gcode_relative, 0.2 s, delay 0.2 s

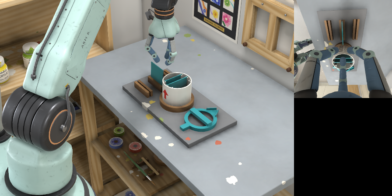R 475 270 967, -1 -1 -100, 87 -50 0, 26, tips 0 -21 147, 18 11 146, -18 10 146. Base. Camera -234 -822 1762, 41 70 -59, 85 -52 -2

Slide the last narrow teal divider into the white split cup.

G91 G1 X-0.5 Y14.3 Z-4.5 A-0.2 B0.0 C11.9 S25.4
